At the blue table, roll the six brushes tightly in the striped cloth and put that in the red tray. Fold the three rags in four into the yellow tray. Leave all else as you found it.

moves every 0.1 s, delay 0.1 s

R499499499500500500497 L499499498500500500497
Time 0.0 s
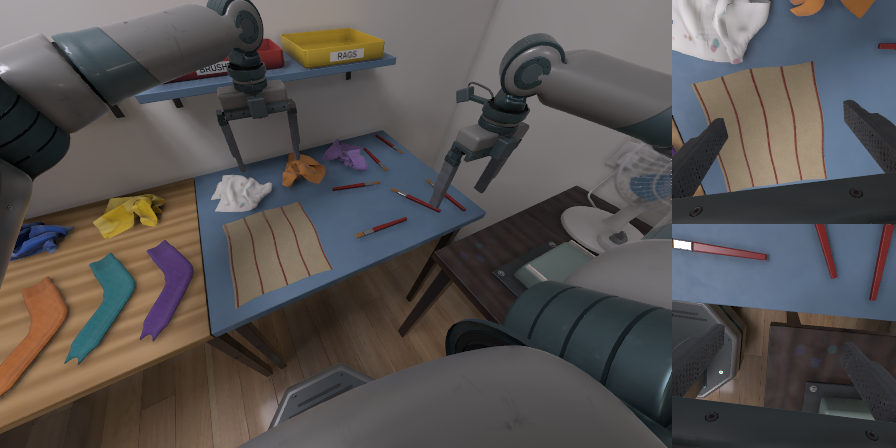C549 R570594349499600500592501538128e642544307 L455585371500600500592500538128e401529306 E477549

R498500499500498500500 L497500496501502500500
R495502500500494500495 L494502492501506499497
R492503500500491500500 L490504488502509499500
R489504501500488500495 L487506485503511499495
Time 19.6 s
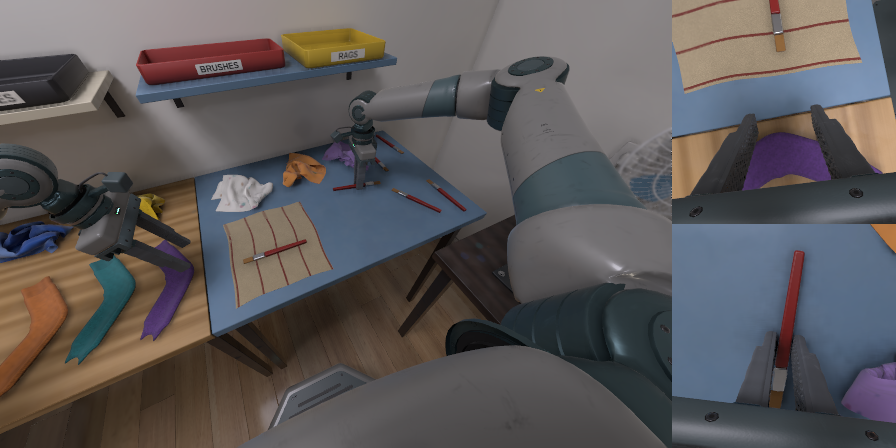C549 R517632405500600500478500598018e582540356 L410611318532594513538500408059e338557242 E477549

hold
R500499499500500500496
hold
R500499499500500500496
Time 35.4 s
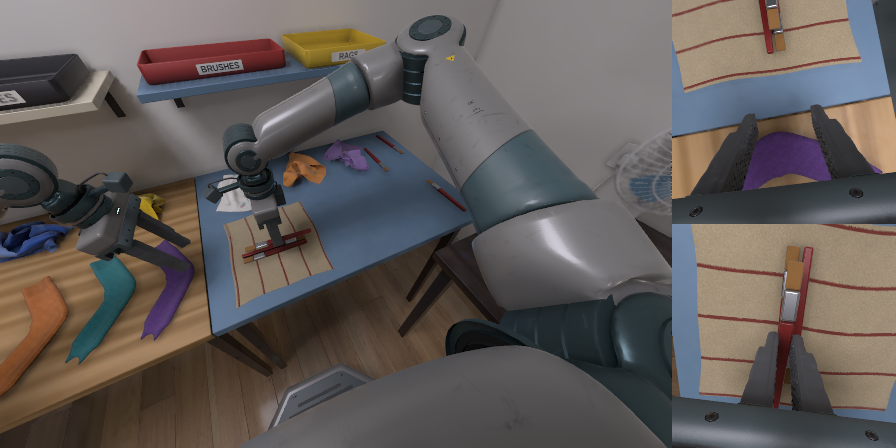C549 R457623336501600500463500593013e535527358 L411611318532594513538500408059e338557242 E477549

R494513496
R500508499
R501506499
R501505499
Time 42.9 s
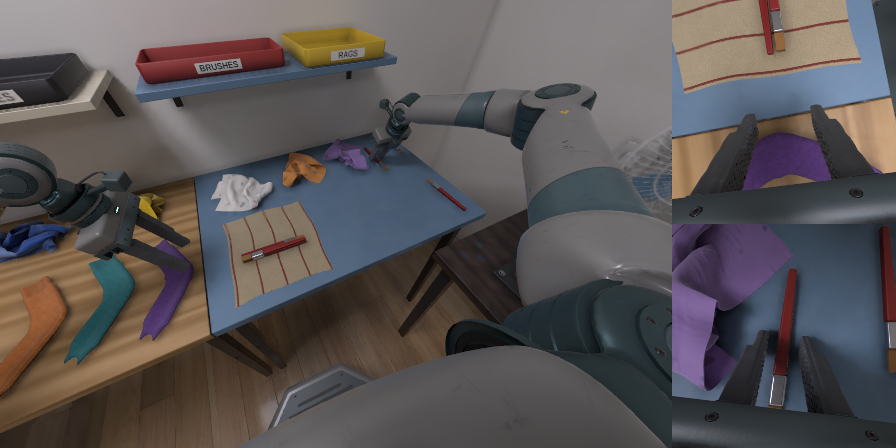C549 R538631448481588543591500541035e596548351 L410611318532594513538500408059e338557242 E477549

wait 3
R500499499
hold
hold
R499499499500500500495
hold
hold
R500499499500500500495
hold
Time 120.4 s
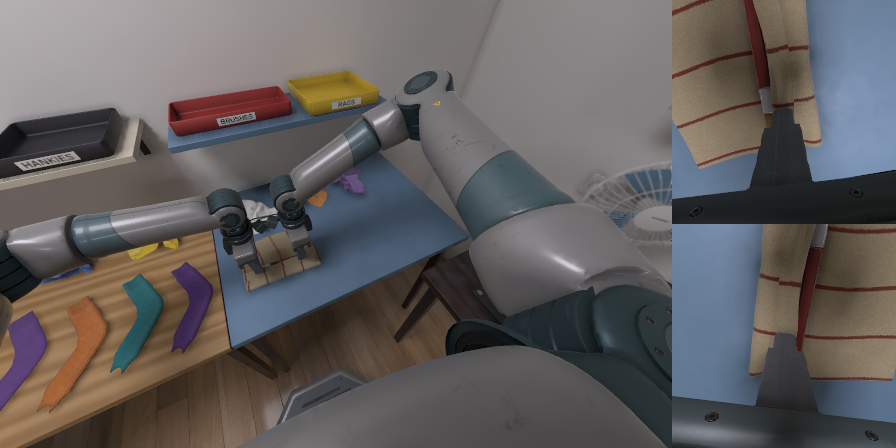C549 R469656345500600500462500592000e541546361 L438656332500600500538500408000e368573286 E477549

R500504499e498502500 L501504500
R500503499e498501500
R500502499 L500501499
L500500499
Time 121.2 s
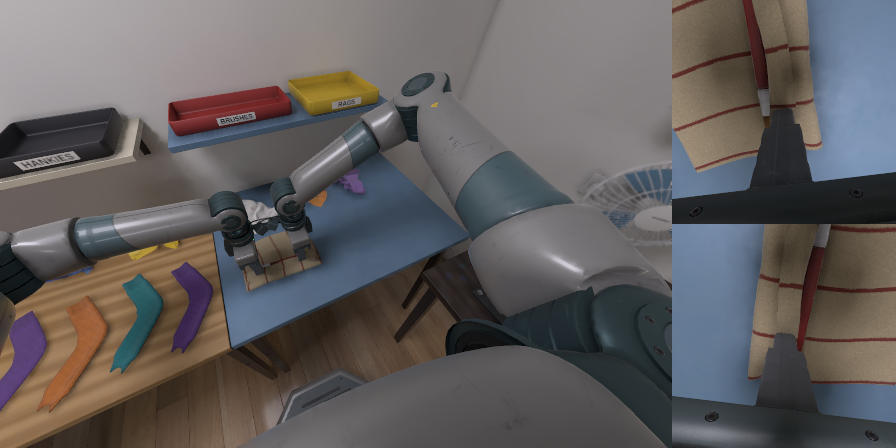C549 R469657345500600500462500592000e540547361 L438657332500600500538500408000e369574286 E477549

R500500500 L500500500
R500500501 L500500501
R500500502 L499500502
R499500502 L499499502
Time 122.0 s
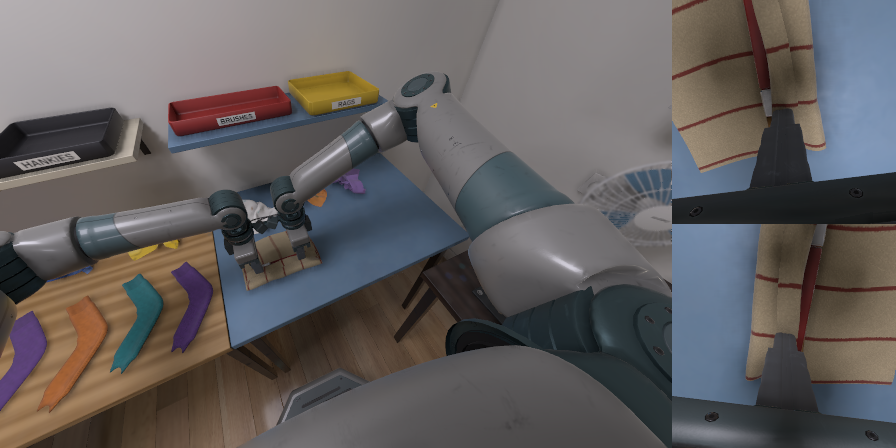C549 R468657347500600500462500592000e540547361 L437657334500600500538500408000e369574286 E477549

R498500505 L498499505
R498500504 L499499505
R499500504 L498499504
R499500504 L498499503
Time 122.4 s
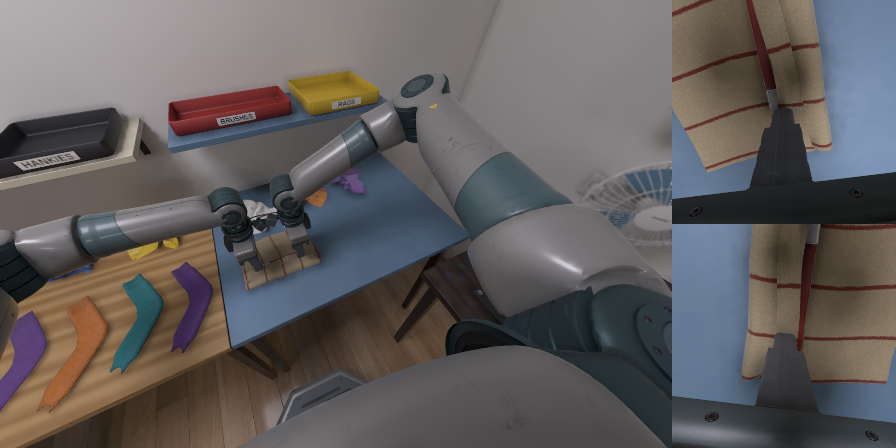C549 R468657349500600500462500592000e540547361 L436657336500600500538500408000e369574286 E477549

R499500503 L499499502
hold
hold
hold
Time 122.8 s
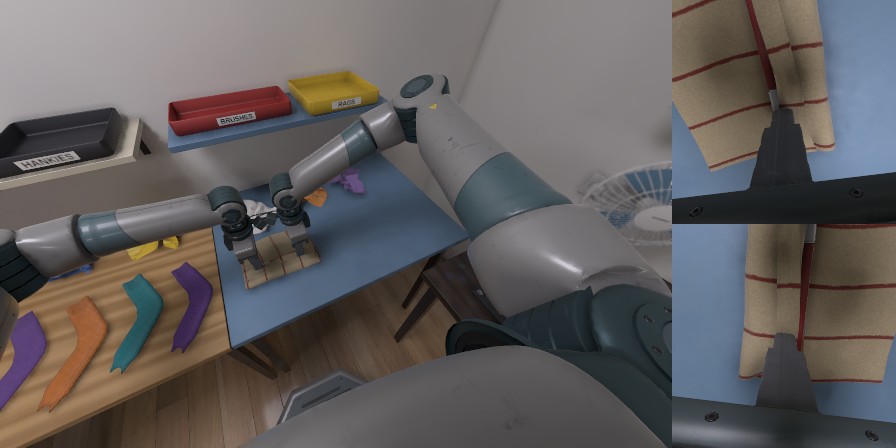C549 R467657350500600500462500592000e540548361 L436657337500600500538500408000e369574286 E477549

hold
R501496499499500502510 L500496499501500498510
R501493499498500504500 L500492500502500496500
R501489499498500505500 L500489499502500495500
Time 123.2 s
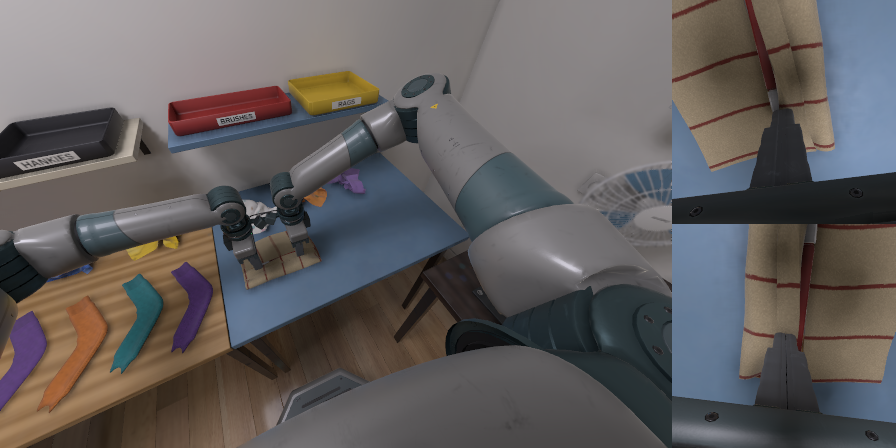C549 R467657350499600499462500593010e540548361 L436657337501600500538500408000e369573286 E477549

R500488498498500505516 L500488499502500496526
R500488498 L500488498502500497500
R501488497500500501525 L501488497501500498533
R502488496 L502489496
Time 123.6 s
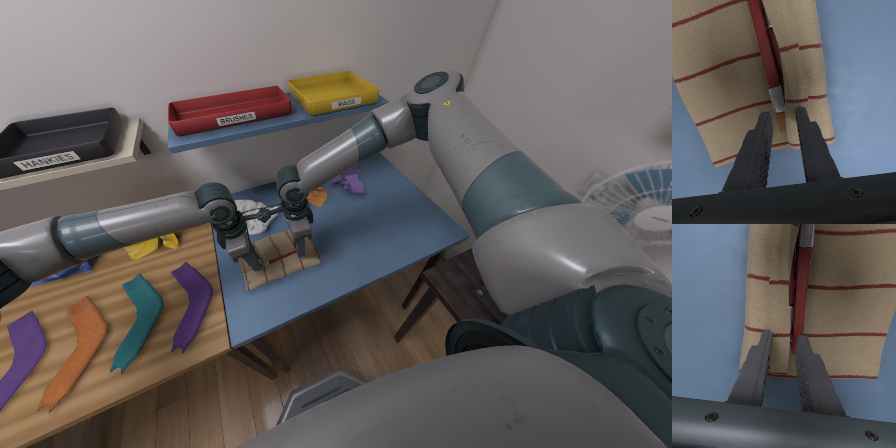C549 R467653350494600497462500593040e546547361 L436653337506600503538500408040e366572283 E477549

R502488495500500500524 L502489495500500500524
R502489495e500491499 L502489494
R502489495500500500514e501492499 L503489494500500500515e500493501
R502491495e502495500 L502491495
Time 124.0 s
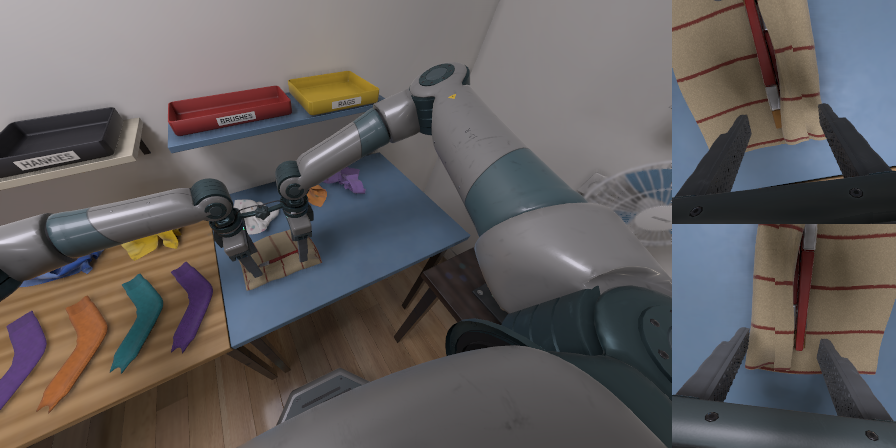C549 R468649348494600498462500592088e547543361 L436649335507600503538500408088e365570283 E477549

R502492496e501497500 L502492496
Re500499500
R501498498
hold
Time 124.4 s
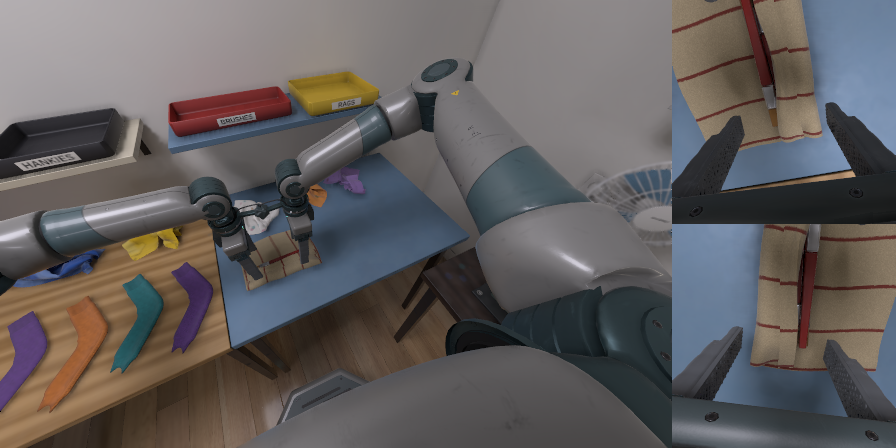C549 R468647347494600498462500592090e547542361 L437647334507600503538500408090e364569283 E477549

hold
R505503502500500499487 L495503496499500502487
R510507506501500498470 L489507493499500503471
R516511510502500497500 L484511491499500504500
R517513511502500496490 L482513490498500504491
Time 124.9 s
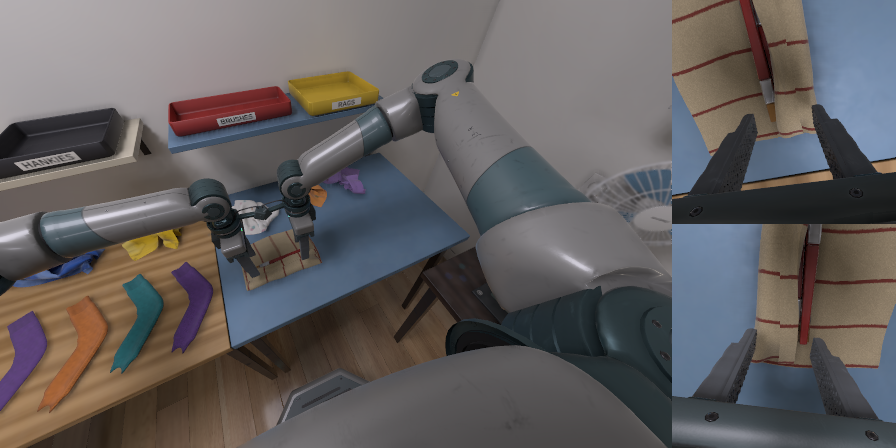C549 R470649349495600498462500592060e547542361 L435649333504600502538500408061e364569282 E477549

R516513510502500496500 L483514491498500504500
R513514508501500497500 L486514492
R508515505 L492515495
R504515502 L496515496
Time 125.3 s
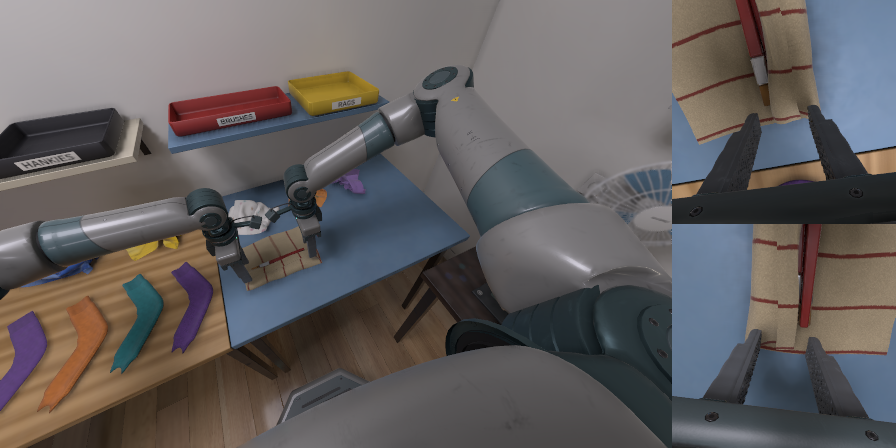C549 R476654352500600500462500592050e549545361 L429654330501600500538500408052e362571280 E477549

R502515500e494509500 L499515498
R501514500 L499514499500500501497e503508501
R501512500 L500512499e503507501
R500509500 L500509499e503504501
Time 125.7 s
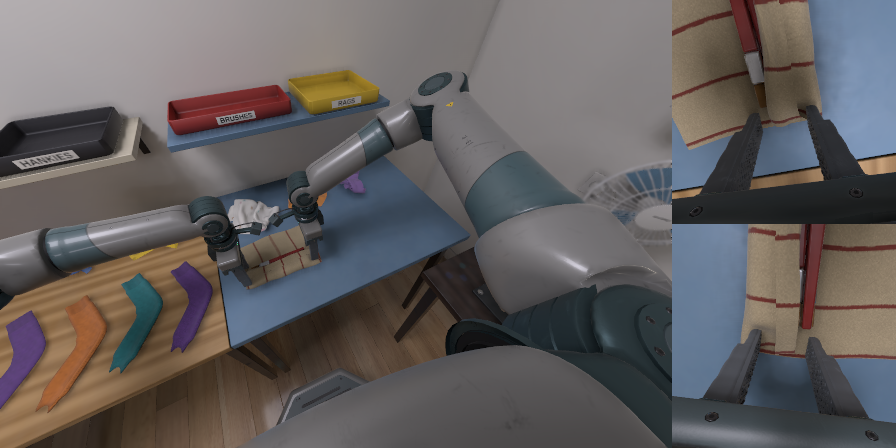C549 R477659353500600500462500592050e548547361 L428659329500600500538500408049e362574279 E477549

R501507499
hold
hold
hold
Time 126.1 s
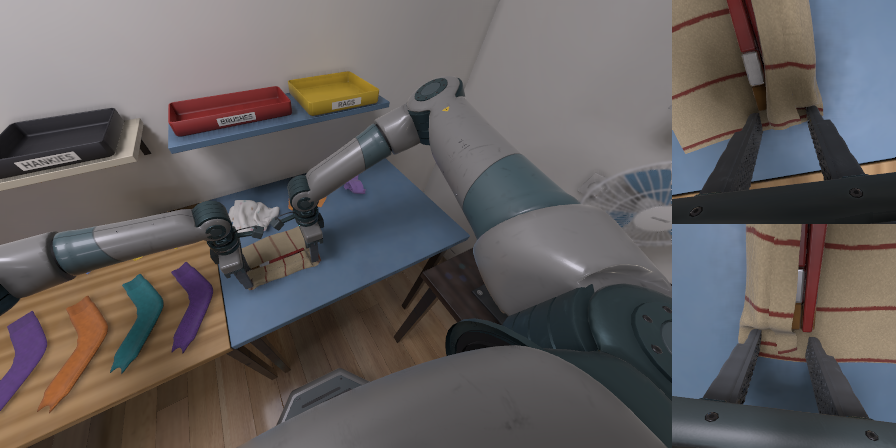C549 R477662353500600500462500592050e547549361 L428662329500600500538500408049e362575279 E477549

hold
hold
R500499499501500500489 L500500500500500500492
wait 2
L501499499
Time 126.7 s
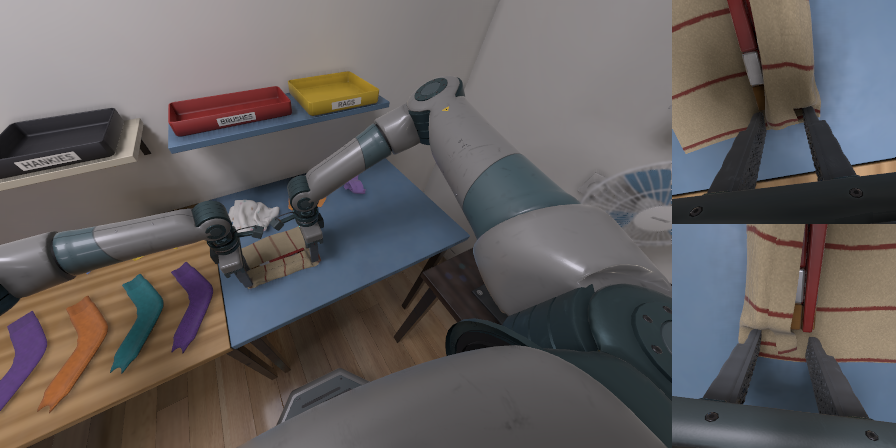C549 R476662353500600500462500592050e547549361 L428662330500600500538500408041e362575279 E477549

hold
hold
R501499499500500500490 L500499499501500500491
hold
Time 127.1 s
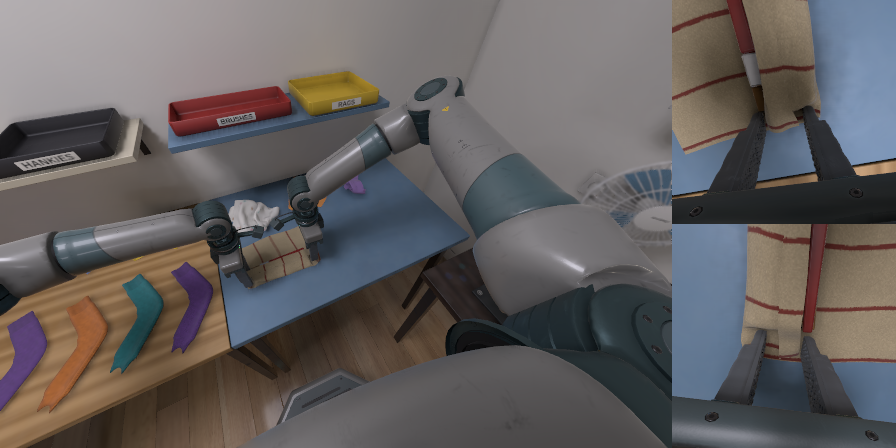C549 R476662353500600500462500592039e547549361 L428662330500600500538500408041e363575279 E477549

hold
hold
hold
hold
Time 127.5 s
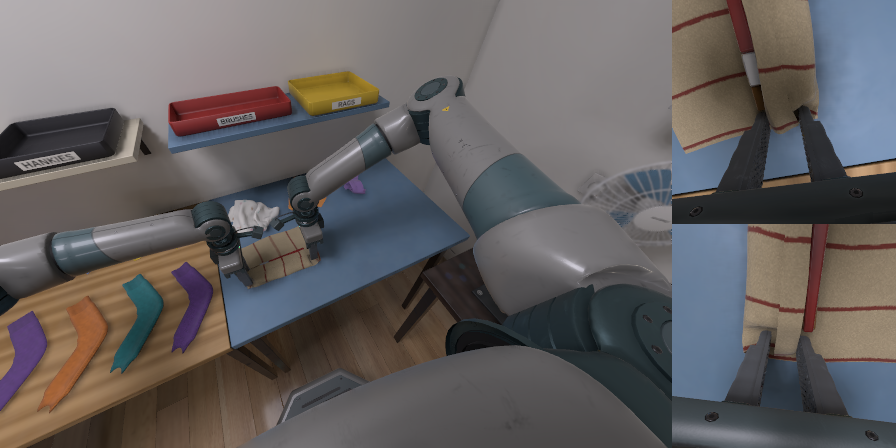C549 R477662353500600500462500592029e547549361 L428662329500600501538500408032e362575279 E477549

hold
hold
hold
hold
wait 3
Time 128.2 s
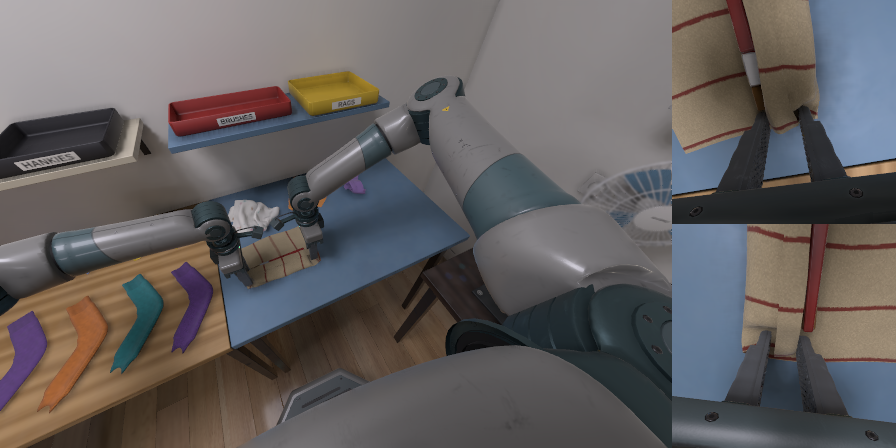C549 R477662353500600500462500592029e547549361 L428662329500600500538500408032e362575279 E477549

hold
hold
hold
hold
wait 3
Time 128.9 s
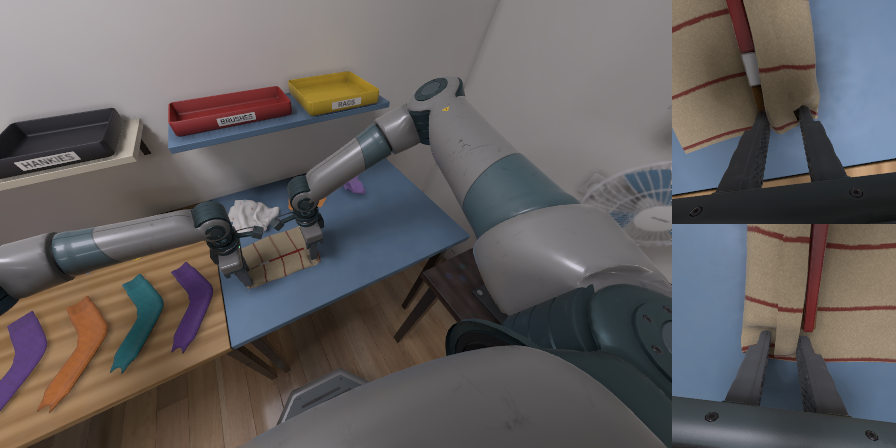C549 R477662353500600500462500592029e547549361 L428662329500600500538500408032e362575279 E477549

hold
hold
hold
hold
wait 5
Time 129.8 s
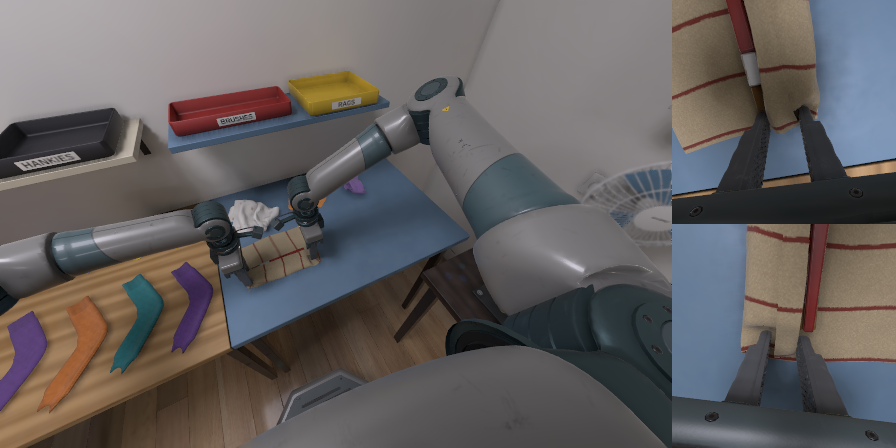C549 R477662353500600500462500592029e547549361 L428662329500600500538500408032e362575279 E477549

hold
hold
hold
hold
hold
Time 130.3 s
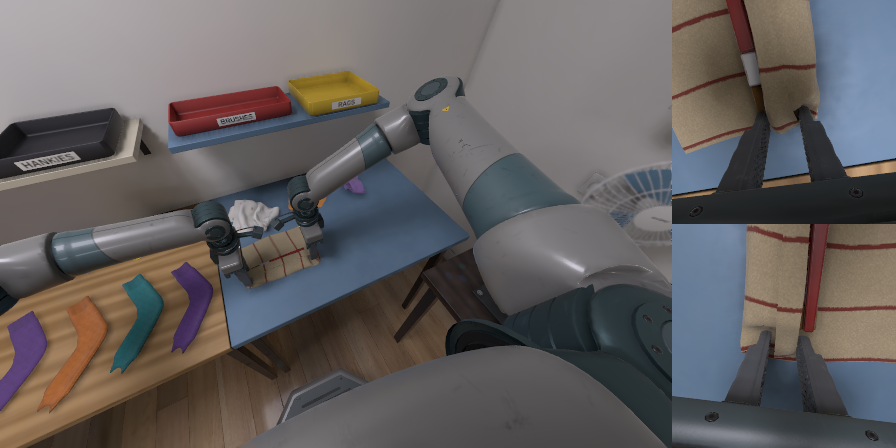C549 R477662353500600500462500592029e547549361 L428662329500600500538500408032e362575279 E477549

hold
hold
hold
hold
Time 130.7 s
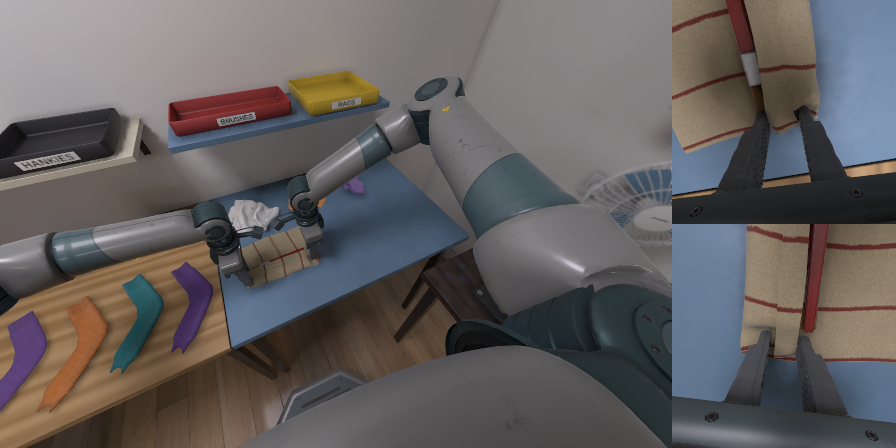C549 R477662353500600500462500592029e547549361 L428662329500600500538500408032e362575279 E477549

hold
hold
hold
hold
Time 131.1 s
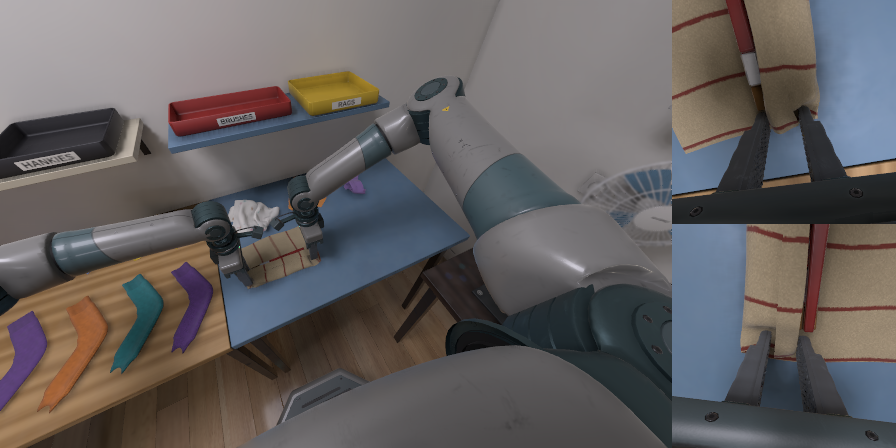C549 R477662353500600500462500592029e547549361 L428662329500600500538500408032e362575279 E477549

hold
hold
hold
hold
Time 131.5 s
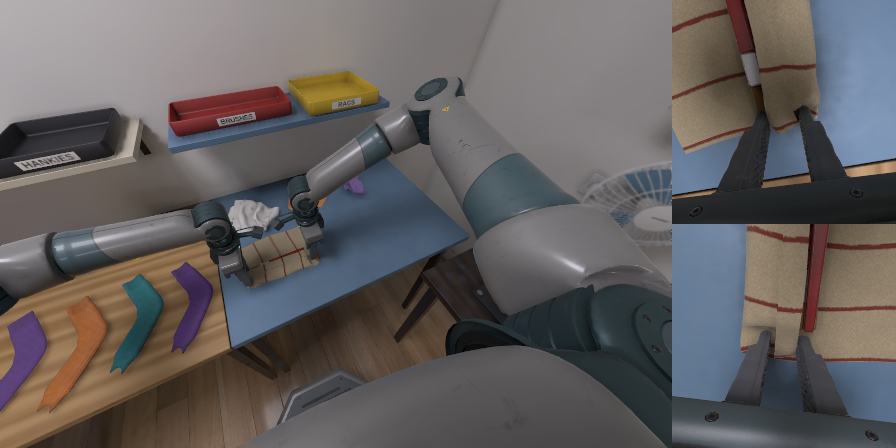C549 R477662353500600500462500592029e547549361 L428662329500600500538500408032e362575279 E477549

hold
hold
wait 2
R500499499500500500490 L501499499500500500490
R500499499500500500490
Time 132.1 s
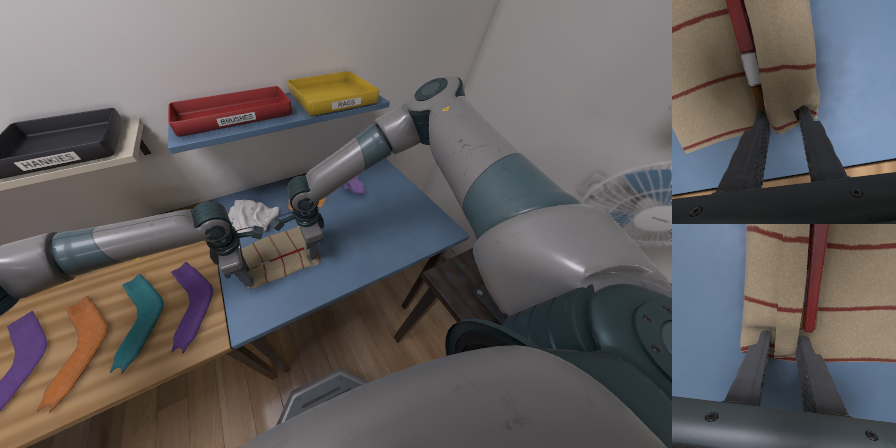C549 R477662353500600500462500592029e547549361 L428662329500600500538500408032e362575279 E477549

hold
hold
R500500499500500500492 L500499499500500500490
L500499499500500500490
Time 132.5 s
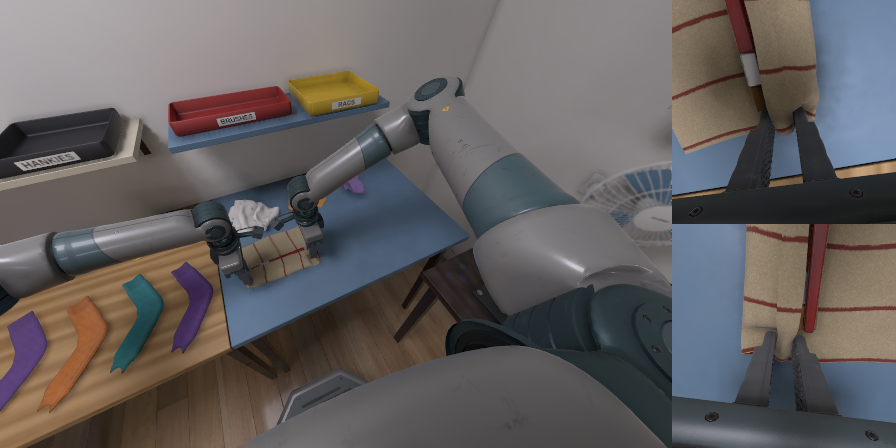C549 R476662353500600500462500592011e547549361 L428662329500600500538500408012e362575279 E477549

hold
R501499500
R501499500500500500495 L500499500500500500494
R501499500500500500495 L500499500500500500494
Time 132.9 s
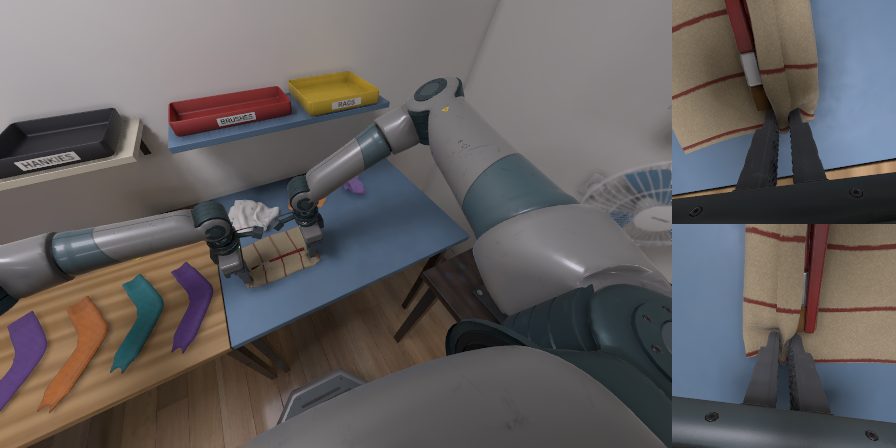C549 R477662353500600500462500592002e547549361 L428662329500600500538500408012e362575279 E477549

hold
L501499499
hold
hold
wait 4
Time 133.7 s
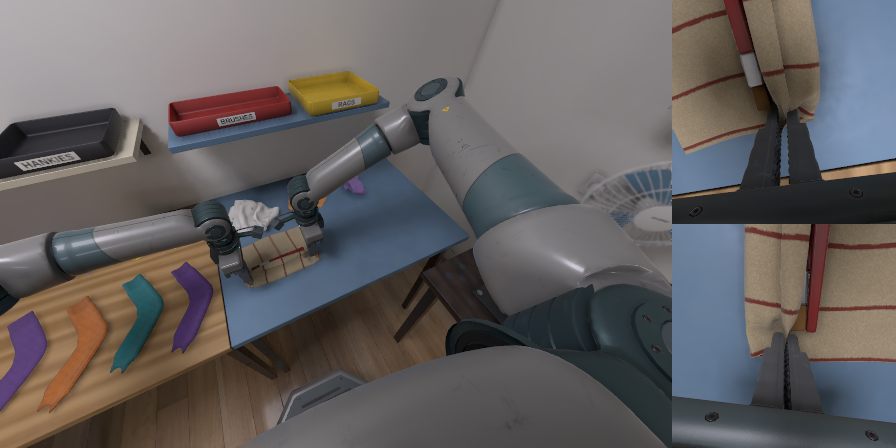C549 R477662353500600500462500592002e547549361 L428662330500600500538500408008e362575279 E477549

hold
hold
hold
hold
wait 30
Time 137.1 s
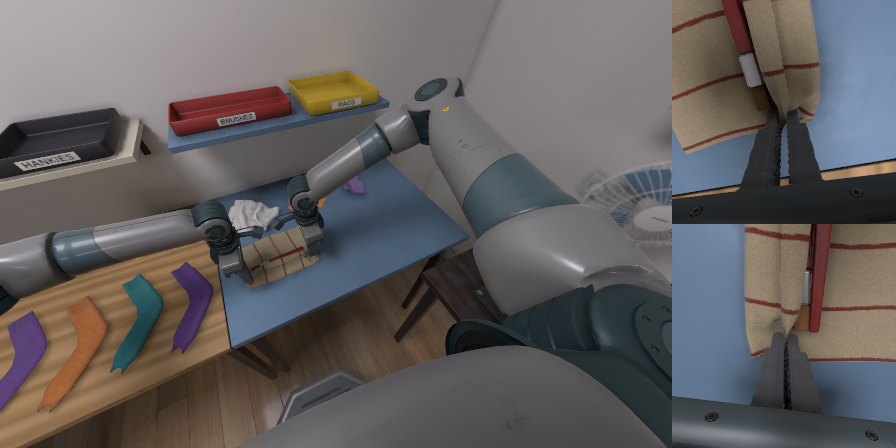C549 R477662353500600500462500592002e547549361 L428662330500600500538500408008e362575279 E477549

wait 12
R501497499497500499500 L500498499497500499500
R501495499494500497500 L500496500493500497500
R500493500490500496500 L499493500490500496500
R500492500488500495500 L499492501488500495500
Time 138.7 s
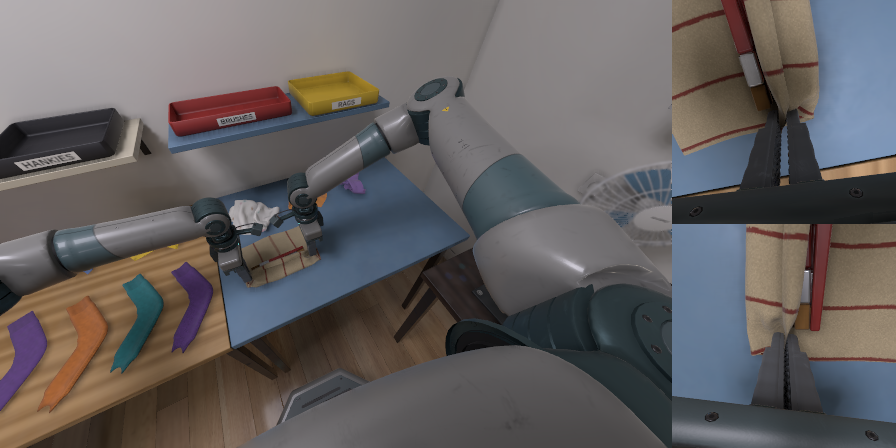C549 R477661353502600495462505592002e547549361 L428661330502600495538495408008e363575279 E477549

R500492500487500494500 L499491500487500495500
R500491499486500494500 L500491500486500494500
R500492499486500494500 L500492500486500494500
R500493500486500494500 L500494501486500494500
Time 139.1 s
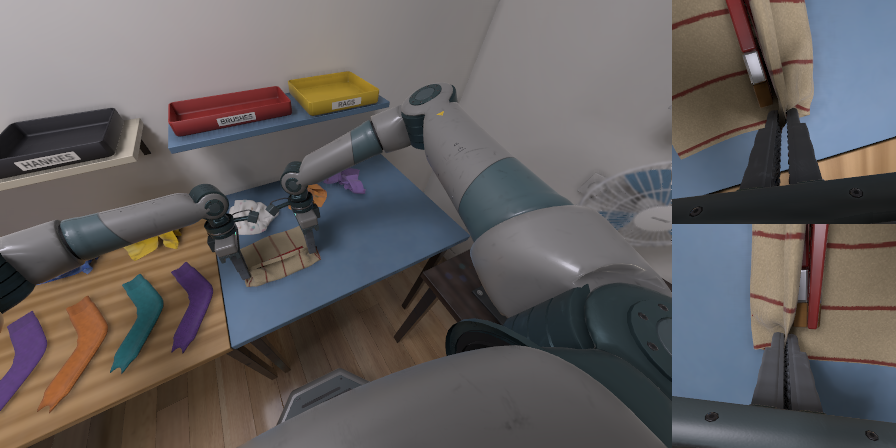C549 R477658354509597479463523590002e545552361 L427658330509597478537477410008e365575282 E477549

R501496500486500494500 L499496501486500494500
R500497500485500494500 L499497501485500494500
R500498501485500493500 L498498501485500494500
R500498501484500493500 L499498502484500494500
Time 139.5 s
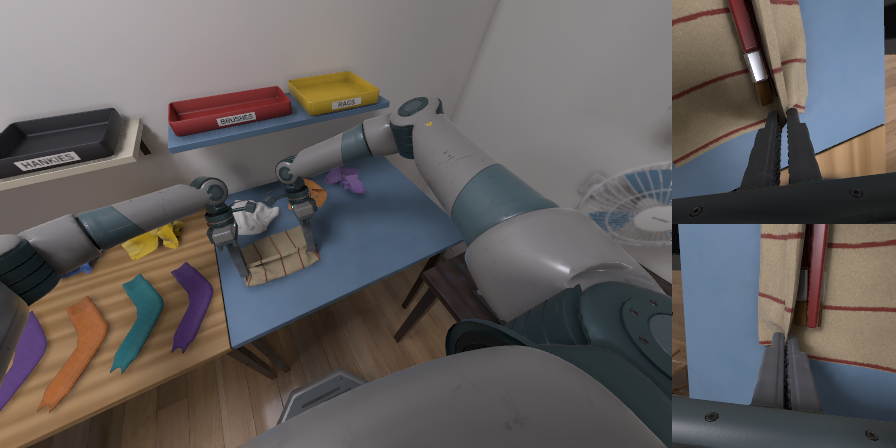C549 R477657354516591461465542584002e540557361 L427657331516590461535457416008e370577286 E477549

R500498501484500493500 L499498502484500494500
R500498501484500493500 L499498502484500494500
R500498501485500494500e464525490 L498498502486500494500
R500497501487500494500 L498498502487500494500
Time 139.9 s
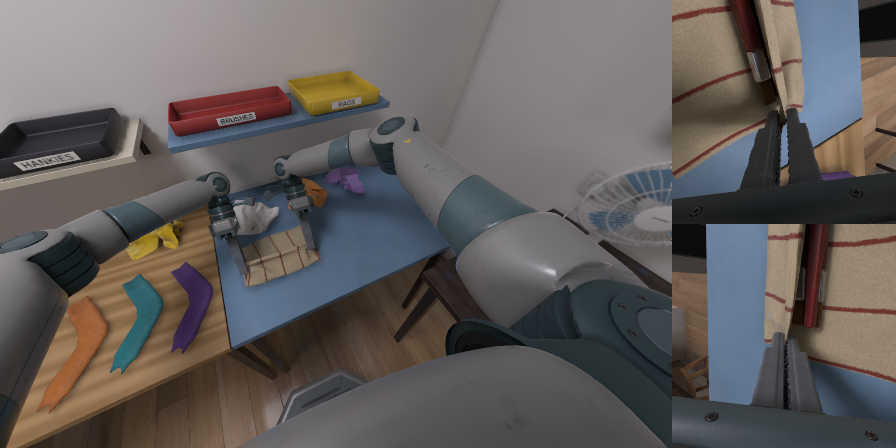C549 R476657355524579443470561573002e531566358 L426657332523579443531439427008e379581292 E477549

R500497501489500495500 L498498501489500495500
R500498500491500496500 L500498501491500497500
L500498500
L500498499498501500500
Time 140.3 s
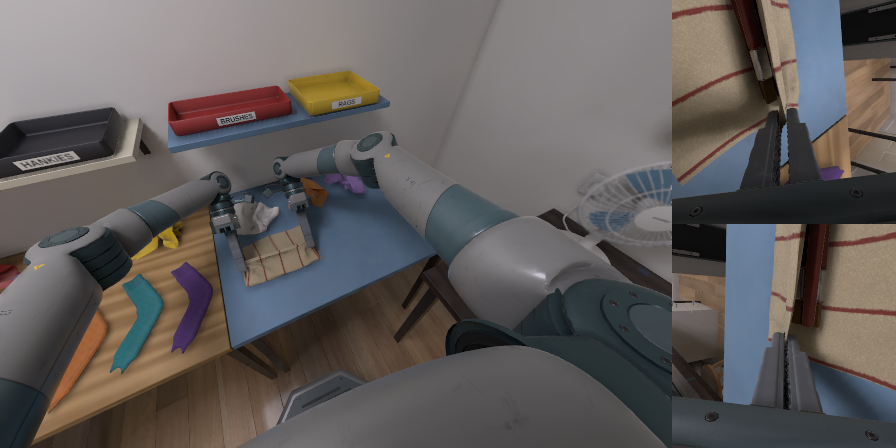C549 R476656356527569433474573564002e521573355 L426656333528569433527428436008e389584297 E477549

hold
hold
hold
R500500500500500500500 L500501500500500500500
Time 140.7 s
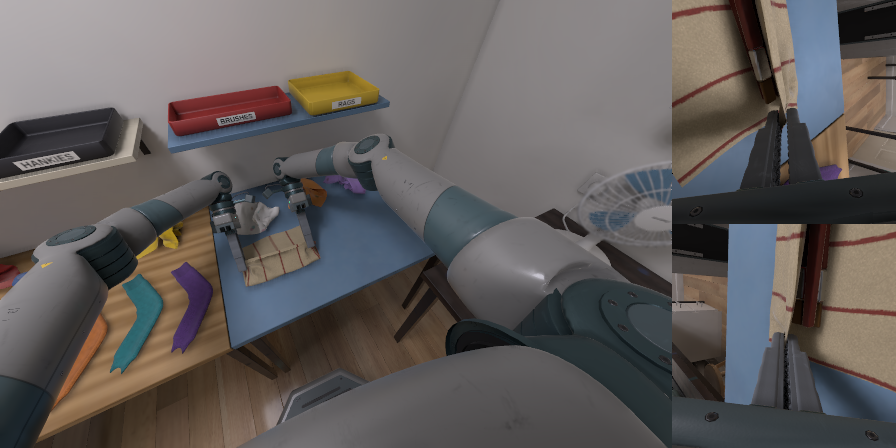C549 R476656356528568433474573563002e519574354 L426656333528568432526427437008e391584298 E477549

R500502501499500499500 L500502501499500499500
R499503503498500499500 L499503502498500499500
R499503503498500499500 L499503503498500499500
R499503503498500499500 L499503503
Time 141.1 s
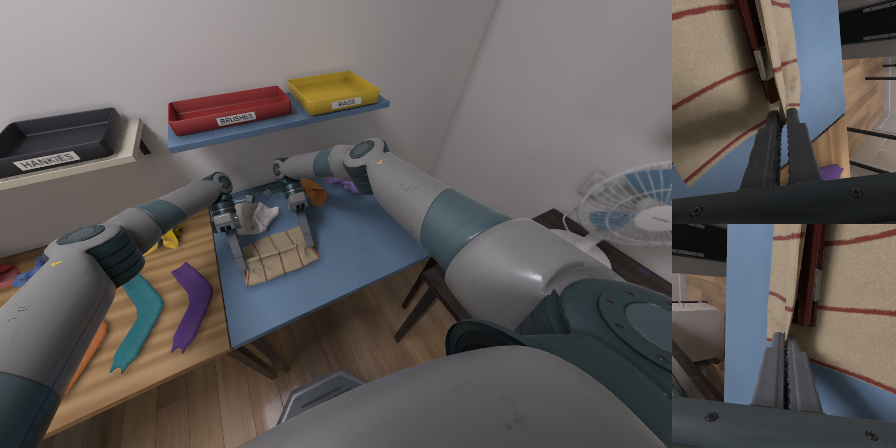C549 R476657357528567431475574562002e517576353 L425657334528567431526426438008e393585299 E477549

R499502502499500499506 L499502502499500500500
hold
R500499500
L500499499
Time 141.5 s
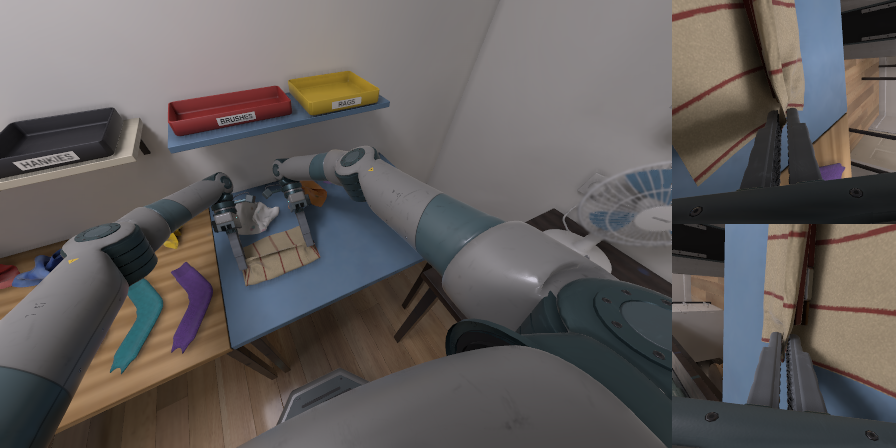C549 R475658358529566430475575561007e512579350 L425658335529566430525425439008e398586301 E477549

hold
hold
hold
hold
hold
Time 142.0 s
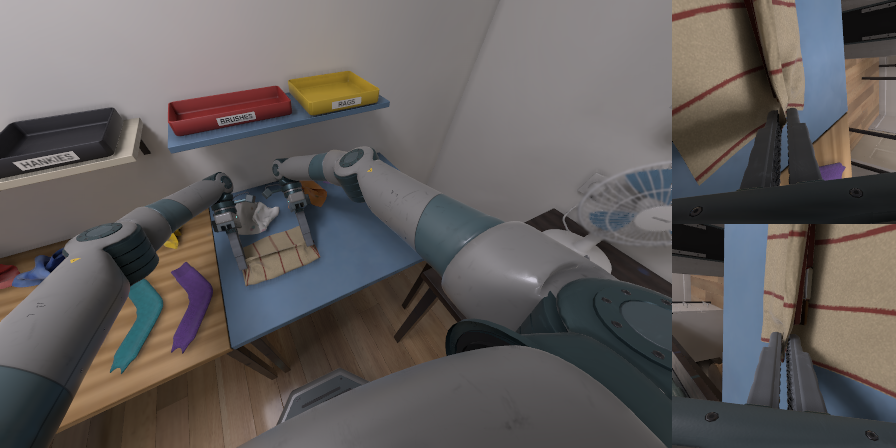C549 R475658358529566430475575561007e511579350 L425658335529566430525425439008e399586301 E477549

hold
hold
hold
hold
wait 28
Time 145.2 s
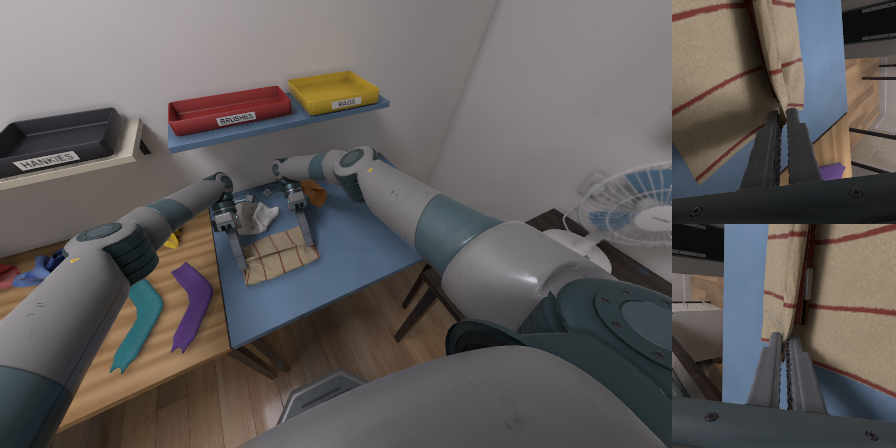C549 R475658358529566430475575561007e511579350 L425658335529566430525425439008e399586301 E477549

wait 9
R501499498500500500509 L501499498500500500510
R501498498 L501498498
R501498499500500500506 L500498499500500500506
R501497500 L499497500
R500496502500500501504 L498496502
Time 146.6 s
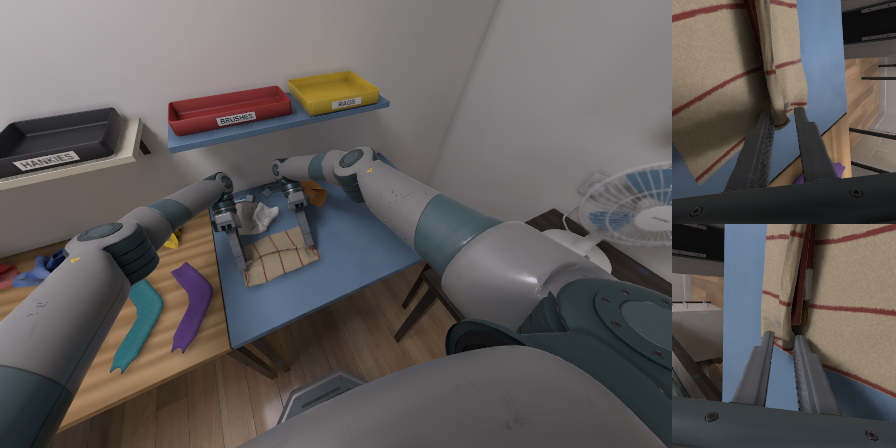C549 R475658358529566430475575561022e511579350 L425658335529566430525425439023e399586301 E477549

R499495504 L498496504
R499495505 L497495505500500500503
R498495506 L497495506501500500500
R498495508502500500500 L496495507
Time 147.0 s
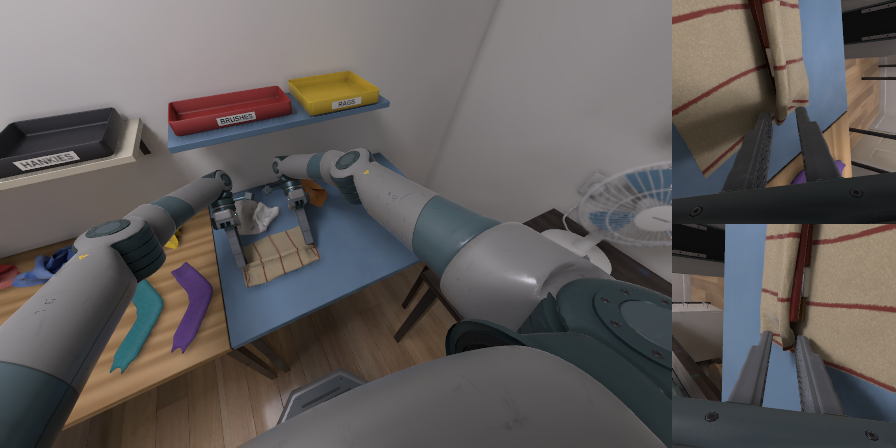C549 R474657360528566430475575561026e508580349 L424657337529566430525425439026e402585303 E477549

R497495508503500501500 L495496508503500501500
R498495508504499501503 L495496508504500502500
R498496507505499502500 L496495507506500503500
R499496505507499502503 L497495505506500503505e488489498
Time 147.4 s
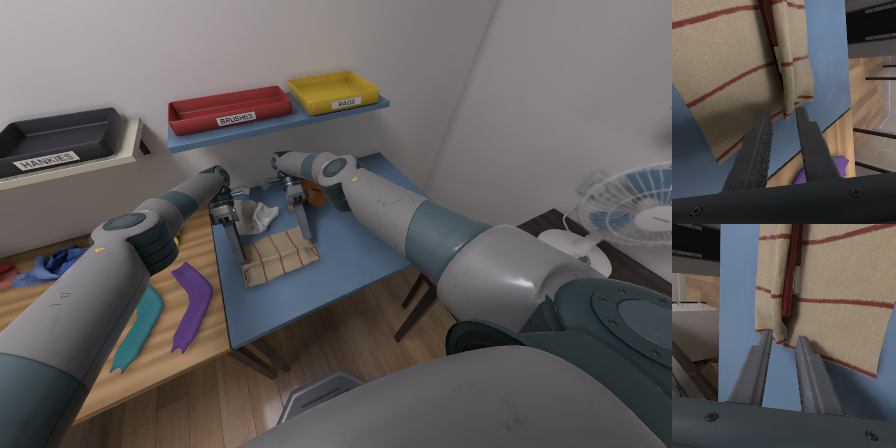C549 R473656365528568432474573563029e501582345 L422656341529568432526426437026e408584305 E477549

R500494501508500503500 L499493502507500503500
R501491498509500504507 L501492500509500504507
R500489496511501505500e540465522 L504489499511500504500
R498486494513501506507e539461519 L505487498513500505507
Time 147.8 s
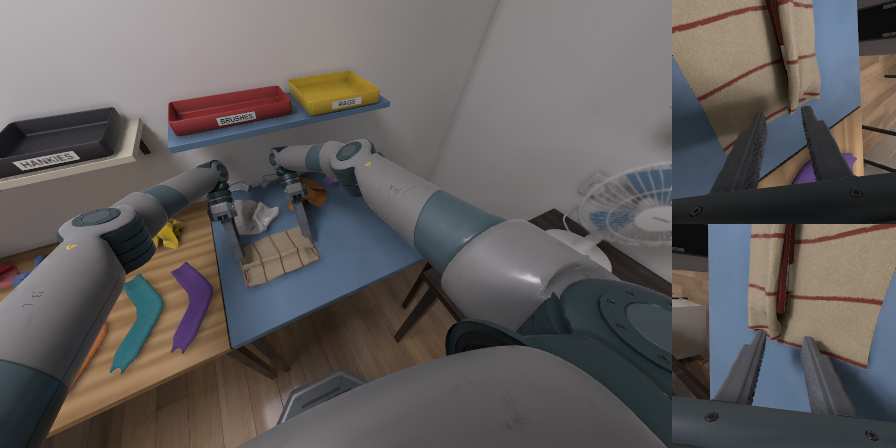C549 R472655366526575439471567569039e511574351 L421654343525575438529433431038e398579303 E477549

R497484493514500506500 L506485498514500505500
R497484494514500507504 L506484498515499506505
R497486495512500506500 L506486499513499505500
R498489496510501505500 L504488499511500504500
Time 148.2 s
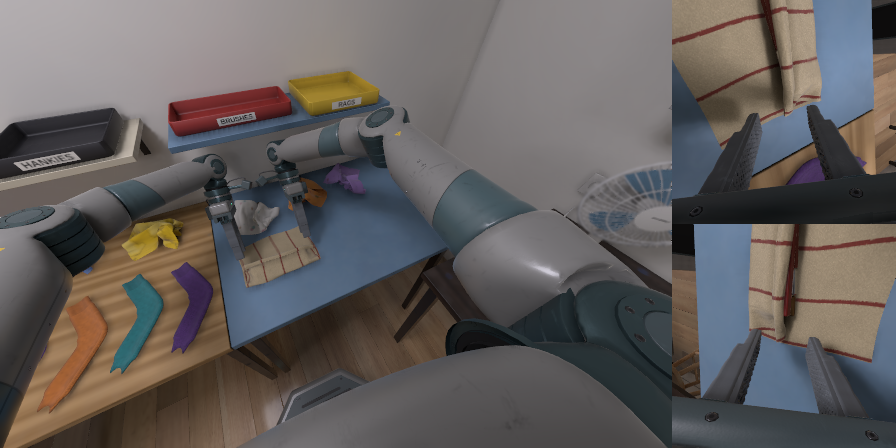C549 R471650365521586453467552579050e526559358 L423650343519586452533448421050e383571297 E477549

R498493496506500503500 L503492499
R499496498503500502500 L502496499503500500500
hold
hold
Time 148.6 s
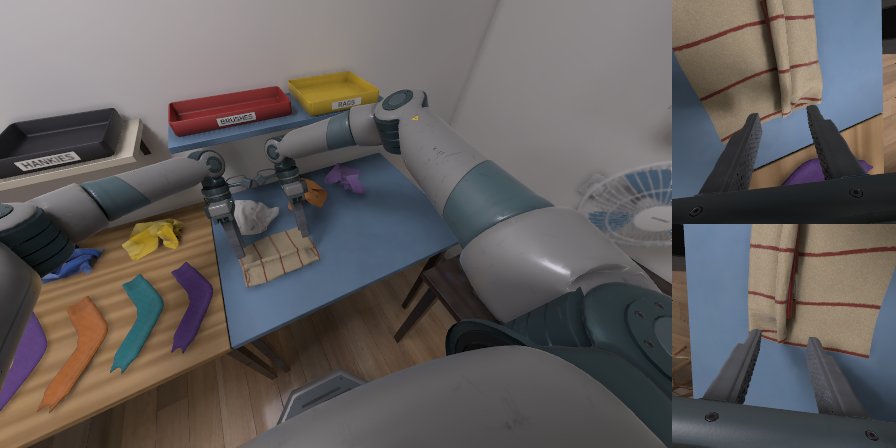C549 R470647364517591461465542584050e531553360 L424647343516591461535458416050e378568294 E477549

R501499498 L500499499
hold
hold
R499501495503500501507 L505501497503500502506
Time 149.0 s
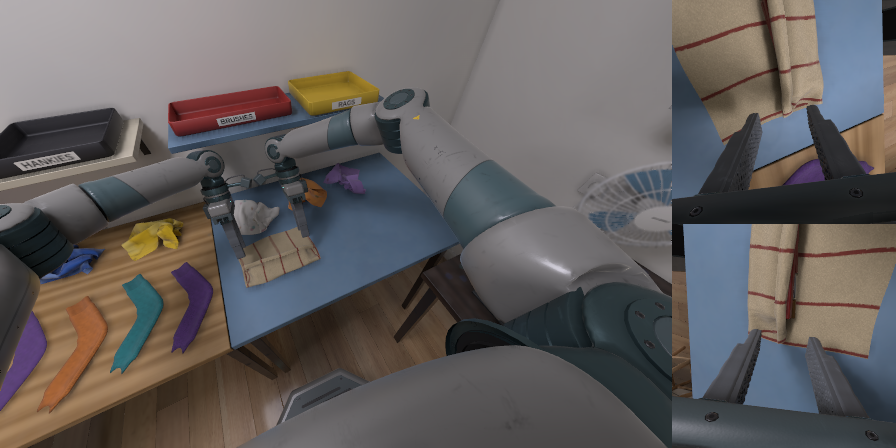C549 R470647364516591461465542584050e532553359 L424647343516591461535458416050e377568294 E477549

R497503490506500502517 L510503496505500503516
R495505484508500503500 L515505494508500504500
R494506481510500504526e505488500 L519506493510500504510
R494507479510500505500 L520507492511500504500e494497496
